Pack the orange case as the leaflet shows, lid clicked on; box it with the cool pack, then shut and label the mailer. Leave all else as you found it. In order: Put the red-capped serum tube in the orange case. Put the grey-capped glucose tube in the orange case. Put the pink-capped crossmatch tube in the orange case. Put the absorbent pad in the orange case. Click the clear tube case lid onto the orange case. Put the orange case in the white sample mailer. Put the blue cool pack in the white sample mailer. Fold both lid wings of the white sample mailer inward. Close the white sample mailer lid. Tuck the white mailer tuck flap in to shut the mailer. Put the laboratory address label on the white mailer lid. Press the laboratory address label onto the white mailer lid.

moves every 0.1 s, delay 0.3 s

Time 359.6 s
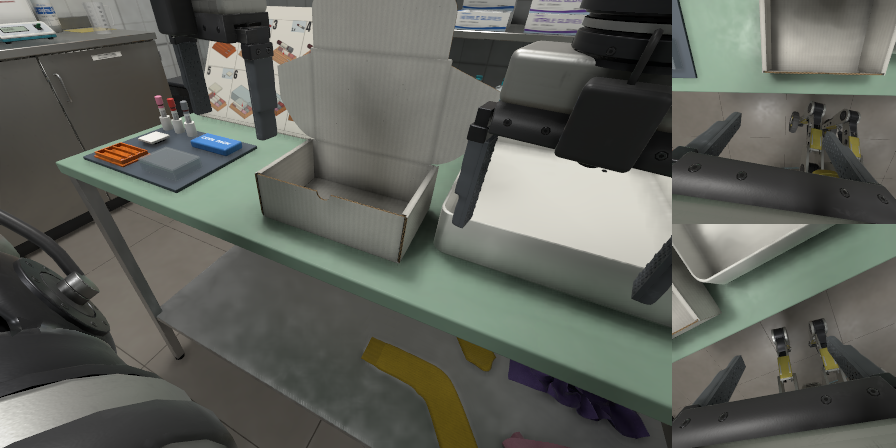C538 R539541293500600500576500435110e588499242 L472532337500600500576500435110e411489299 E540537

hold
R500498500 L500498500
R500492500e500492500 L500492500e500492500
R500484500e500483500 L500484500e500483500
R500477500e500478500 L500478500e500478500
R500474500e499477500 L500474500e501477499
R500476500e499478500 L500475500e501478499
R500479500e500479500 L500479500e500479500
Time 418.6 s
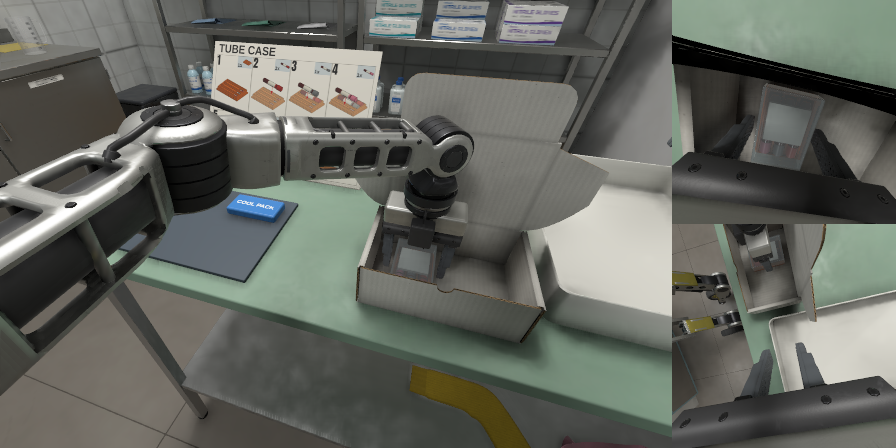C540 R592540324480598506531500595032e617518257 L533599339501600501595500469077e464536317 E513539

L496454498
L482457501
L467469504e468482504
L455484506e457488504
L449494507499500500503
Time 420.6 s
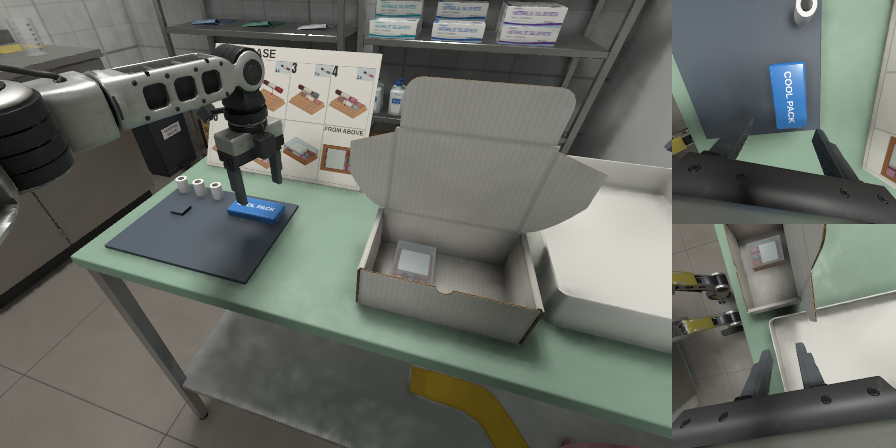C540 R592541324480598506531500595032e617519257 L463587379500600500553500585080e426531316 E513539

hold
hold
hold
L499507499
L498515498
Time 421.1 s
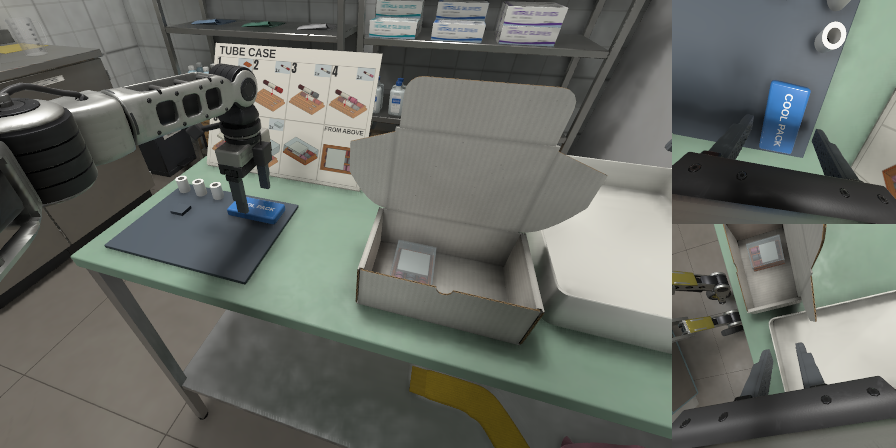C540 R592541324480598506531500595032e617519257 L459594382500600500531500595080e429535317 E513539

L499519499
L500518499
L500511500
hold
hold
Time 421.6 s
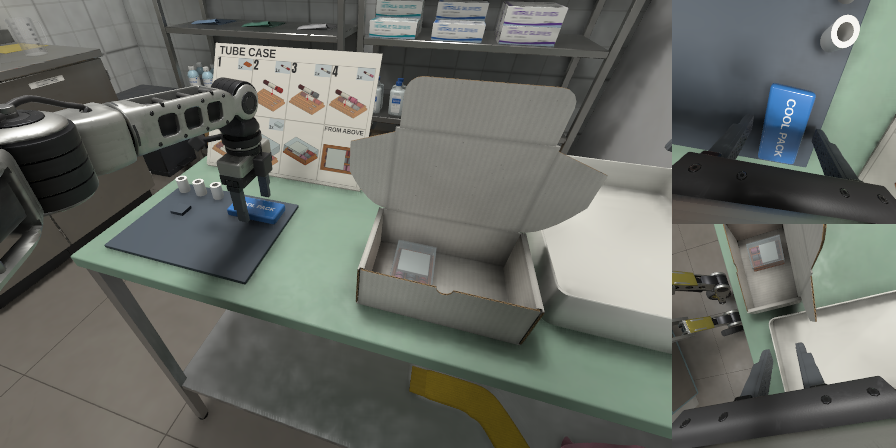C540 R592541324480598506531500595032e617519257 L459600382500600500531500595080e429537316 E513539

L501500500500500500469
hold
L500500500
hold
hold
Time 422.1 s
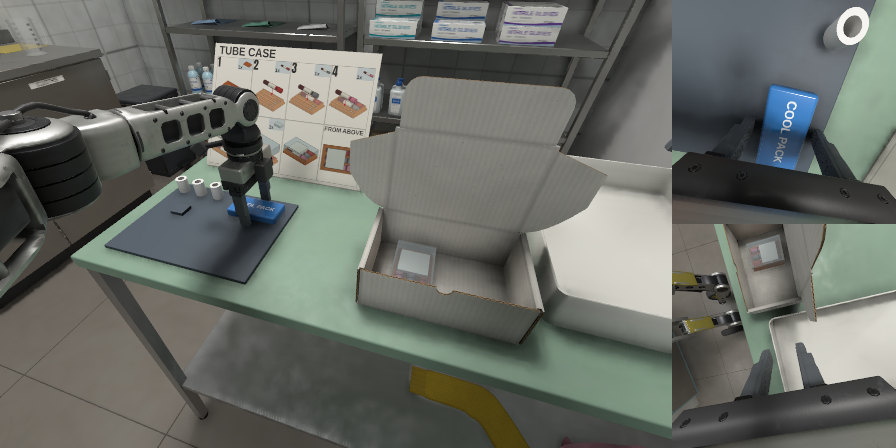C540 R592541324480598506531500595032e617519257 L459602382500600500531500595059e429539316 E513539

L500500500500500500494
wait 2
L500483500500512500500
L501465499500525500500e495481500
L508455492500534499500e493476499
L517457483499538500500e492480497
L527469473500539500500e490486497
L535483465500539500500e491491497
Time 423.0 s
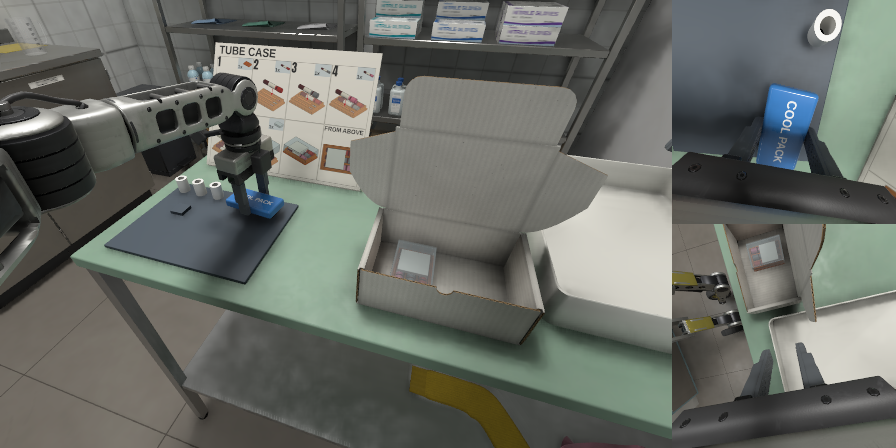C540 R592541324480598506531500595032e617519257 L459594382500600501547499588054e428535316 E513539

L538492461499540500500e496494498
L539493461499540500500
L540495461499539500500
L542494463499538500500
L544495467499533500500
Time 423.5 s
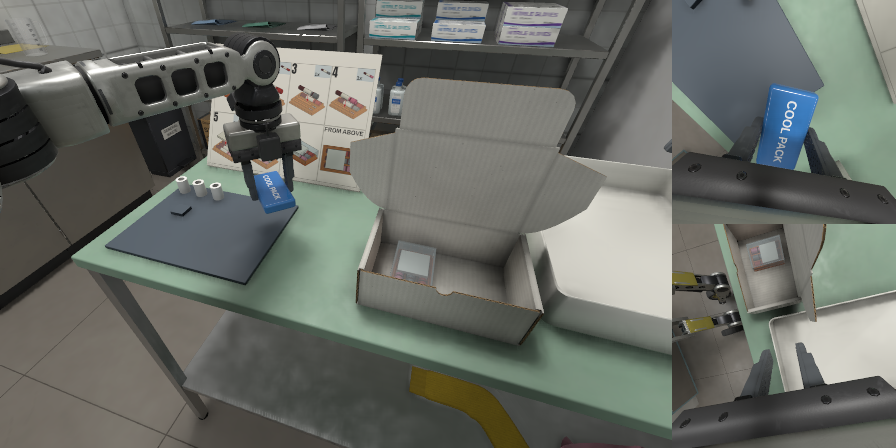C540 R592541324480598506531500595032e617519257 L474581367500600501594500534054e424528315 E513539

L547497471500525500500e526496506
L550498476500513499500e533495506
L552498481
L553500485
L554500487500500500500
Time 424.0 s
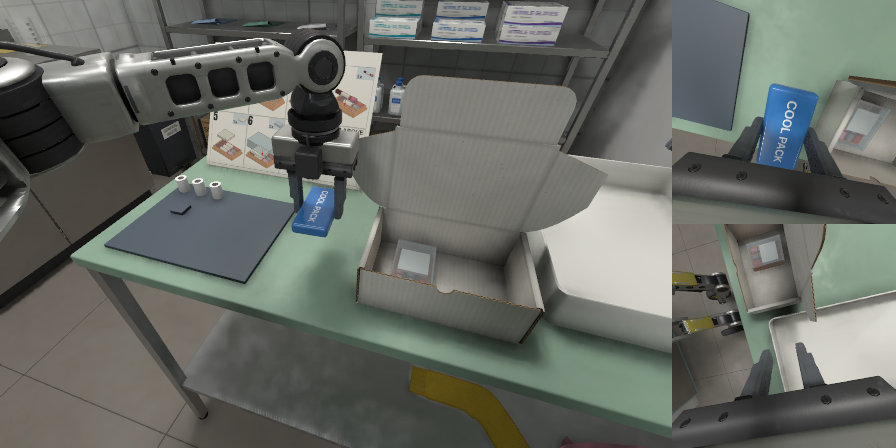C540 R592541324480598506531500595032e617519257 L496578348500600500596500472054e432527317 E513539

L554500487
L554499487e552499493
L553500487e552499489
L552500487e551498484
L547500488
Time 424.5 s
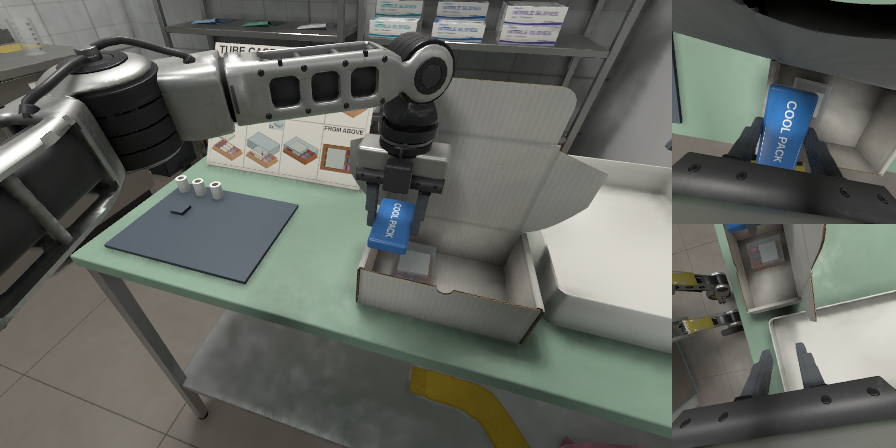C540 R592540324480598506531500595032e617519257 L525577340500600500595500468054e456526318 E513539

L539499491
L523499495
hold
hold
hold
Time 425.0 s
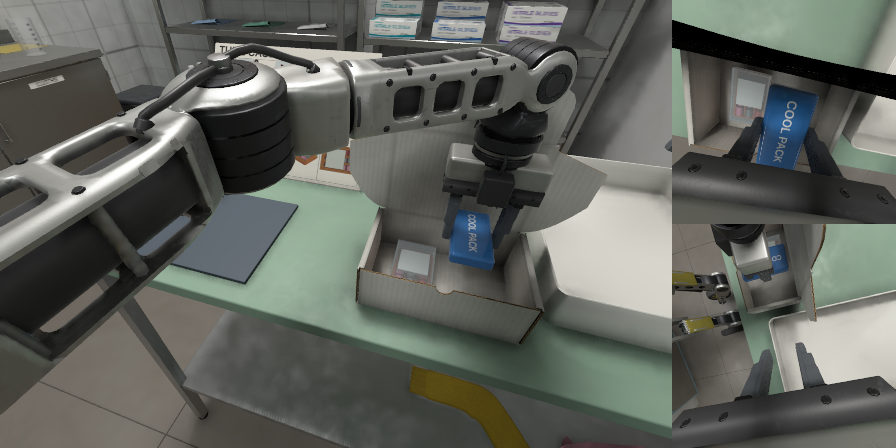C540 R592541324480598506531500595032e617519257 L551578333500600499595500469054e483526309 E513539

hold
hold
L500514501
L500528501500499500500
L500537500
L500539500
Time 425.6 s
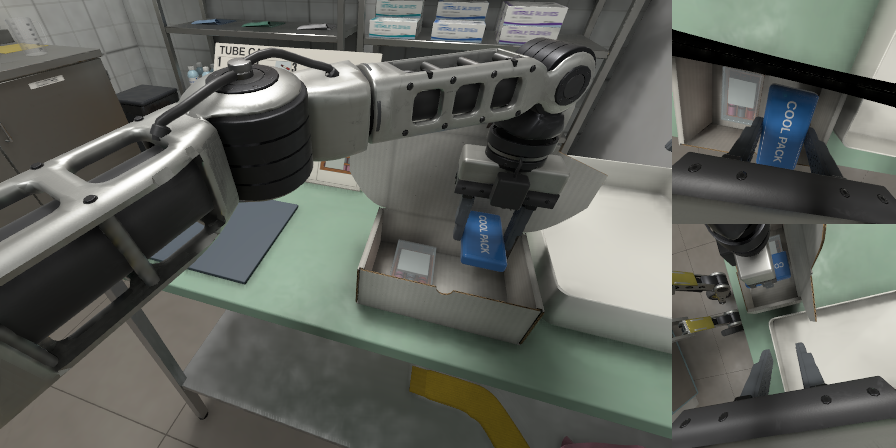C540 R592541324480598506531500595032e617519257 L553578333500600500595500468054e485526308 E513539

L500537500
L500530500
L500520500e501506499
L500512500e501504499
L500506500e502502500
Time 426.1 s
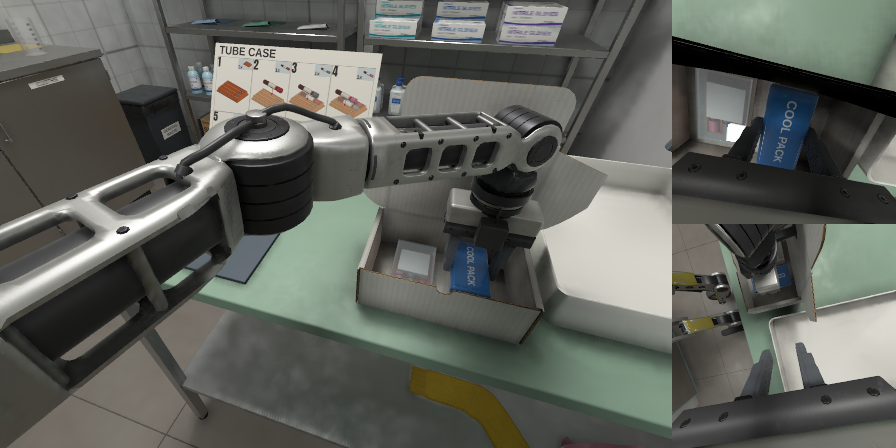C540 R592541324480598506531500595032e617519257 L553596333500600500595500469054e485537308 E513539

L500504500500500500513
L500501500
hold
hold
hold
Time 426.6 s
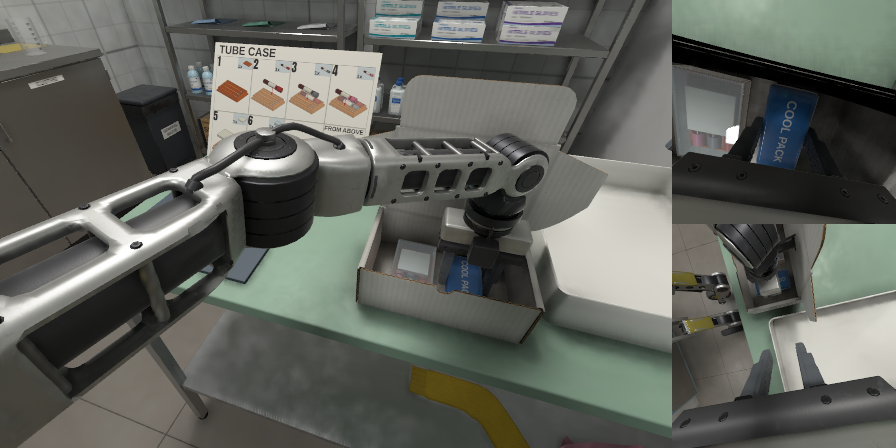C540 R592540324480598506531500595032e617519257 L553602333500600500595500469062e485539308 E513539

hold
L500484500
L499468499
L499454498
L496450498500502500496
L485453501499509498500
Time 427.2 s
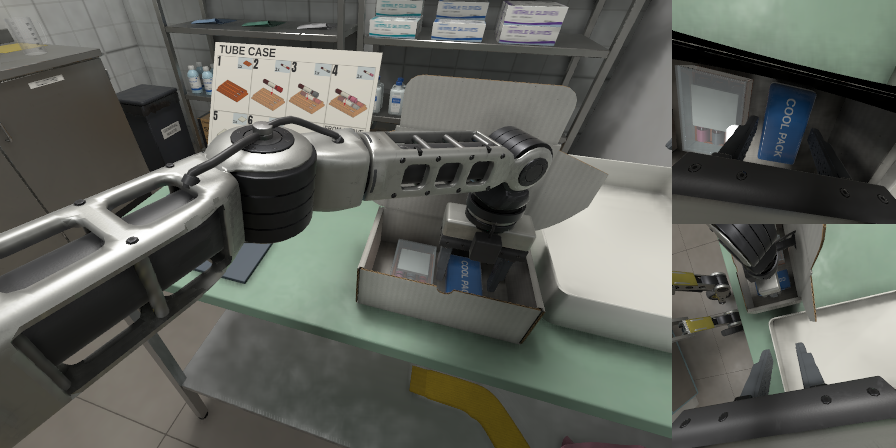C540 R592540324480598506531500595032e617519257 L553598333500600500595500469067e485538308 E513539

L471460504499518496494e460479516
L459469507499526493500e445484519
L454475507499530492493
L452479508500532491500
L451479508501533491494
